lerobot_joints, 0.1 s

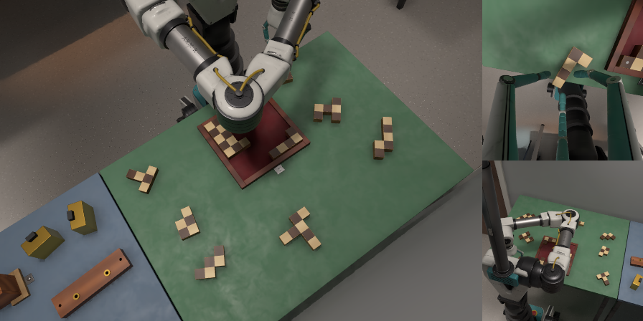R joints 89 2 -89 124 -97 95 51, 226 100 49, 1 1 -100, -32 -95 -1, 56, tips 0 -34 199, 30 17 200, -30 17 200. Torso joints 259. Base. Camera 796 -373 961, -35 17 -92, 57 82 -7
{"j1.pos": 89.1, "j2.pos": 2.1, "j3.pos": -89.2, "j4.pos": 124.4, "j5.pos": -96.8, "j6.pos": 94.7, "j7.pos": 50.7, "grip.pos": 32, "thumb_x.pos": 0.0, "thumb_y.pos": -34.4, "thumb_z.pos": 199.3, "index_x.pos": 29.6, "index_y.pos": 16.8, "index_z.pos": 199.6, "middle_x.pos": -29.7, "middle_y.pos": 17.0, "middle_z.pos": 199.7, "t1.pos": 259.0, "forward.pos": 0.0, "left.pos": 0.0, "turn_left.pos": 0.0}

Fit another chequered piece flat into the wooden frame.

{"j1.pos": 88.9, "j2.pos": 2.4, "j3.pos": -89.5, "j4.pos": 124.5, "j5.pos": -97.2, "j6.pos": 94.5, "j7.pos": 50.5, "grip.pos": 32, "thumb_x.pos": 0.0, "thumb_y.pos": -34.8, "thumb_z.pos": 200.0, "index_x.pos": 29.9, "index_y.pos": 16.9, "index_z.pos": 199.7, "middle_x.pos": -30.1, "middle_y.pos": 17.1, "middle_z.pos": 199.8, "t1.pos": 259.0, "forward.pos": 0.1, "left.pos": 0.2, "turn_left.pos": 0.0}
